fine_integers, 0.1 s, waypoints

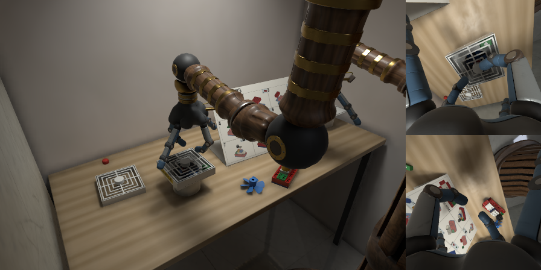R 414 -265 949, 0 0 -100, -32 95 0, 42, tips 0 -30 163, 146 0 158, 0 31 163, -146 0 158. L 535 231 917, 0 0 -100, -93 -36 0, 42, tips 0 31 163, 145 0 158, 0 -31 163, -146 0 158. Base. Camera -142 609 1432, 73 -46 -51, -54 -84 -2
41412,-26548,94893,5144,-30956,32,4191,0,-3050,16262,14588,6,15753,40,3102,16287,-14577,-12,15758,53546,23099,91735,25937,-17725,28,4157,0,3063,16291,14532,3,15804,-5,-3054,16274,-14588,-20,15766,0,0,0

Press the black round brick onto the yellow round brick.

done
